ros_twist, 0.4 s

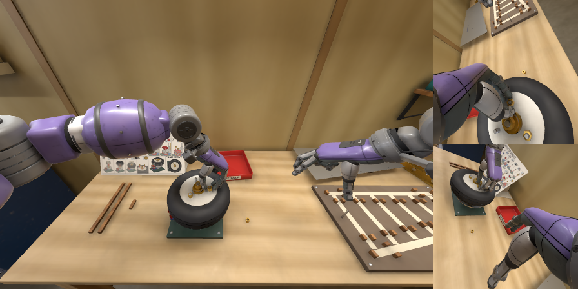R 416 -266 1070, 0 0 -100, 70 71 0, 96, tips 15 -12 123, 23 106 124, 6 106 125, -10 40 66. L 466 23 999, -8 25 -97, -33 91 26, 17, tips 16 -31 124, 24 -63 125, 6 -63 125, -10 -40 63. Base. Head 0 34. Camera 164 0 1360, 83 0 -56, 0 -100 0

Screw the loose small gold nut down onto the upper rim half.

right_twist: {linear: {x: 0.000, y: 0.000, z: 0.000}, angular: {x: 0.00, y: 0.00, z: 0.00}}
right_gripper: {position: 0.096}
right_thumb: {thumb_x: 0.000, thumb_y: 0.000, thumb_z: 0.000}
right_index: {index_x: 0.000, index_y: 0.000, index_z: 0.000}
right_middle: {middle_x: 0.000, middle_y: 0.000, middle_z: 0.000}
right_ring: {ring_x: 0.000, ring_y: 0.000, ring_z: 0.000}
left_twist: {linear: {x: 0.000, y: -0.001, z: -0.006}, angular: {x: 0.00, y: 0.00, z: 2.03}}
left_gripper: {position: 0.017}
left_thumb: {thumb_x: 0.000, thumb_y: 0.000, thumb_z: 0.000}
left_index: {index_x: 0.000, index_y: 0.000, index_z: 0.000}
left_middle: {middle_x: 0.000, middle_y: 0.000, middle_z: 0.000}
left_ring: {ring_x: 0.000, ring_y: 0.000, ring_z: 0.002}
cmd_vel: {linear: {x: 0.000, y: 0.000}, angular: {z: 0.000}}
head: {pan: 0.00, tilt: 0.00}
